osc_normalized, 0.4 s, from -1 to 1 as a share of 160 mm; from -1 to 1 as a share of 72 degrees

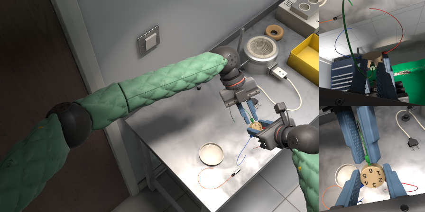R 712 -397 190, 56 45 -70, 63 -77 1, 39. L 734 -378 208, -55 -45 -70, 34 -89 31, 16. Camera 158 -187 1190, 52 9 -85, 8 -100 -6

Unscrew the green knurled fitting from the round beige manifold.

[-0.001, -0.001, 0.000, 0.000, 0.000, 0.000, 0.46, 0.004, 0.003, 0.000, -0.359, -0.294, -0.453, 0.70]
